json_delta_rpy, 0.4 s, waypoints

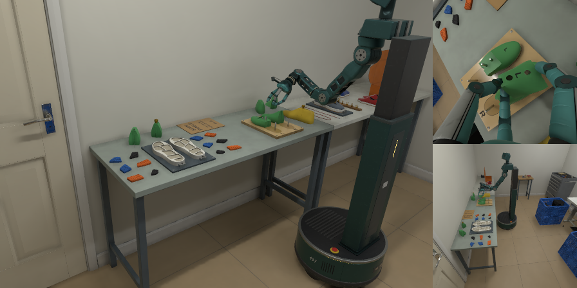R 536 148 139, 11 56 -82, 31 -81 -50, 38, tips 0 -7 152, 60 34 153, -5 3 152. Base. Camera -842 1698 776, 71 -57 -42, -61 -79 3

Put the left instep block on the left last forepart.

{"arm": {"position": {"x": -48.4, "y": 86.8, "z": -13.1}, "rotation": {"roll": 14.3, "pitch": 2.8, "yaw": 10.6}, "grip": 0.15, "thumb": {"thumb_x": 0.0, "thumb_y": 15.4, "thumb_z": -9.0}, "index": {"index_x": -21.6, "index_y": -11.8, "index_z": 0.9}, "middle": {"middle_x": 18.9, "middle_y": -10.9, "middle_z": -14.0}}}
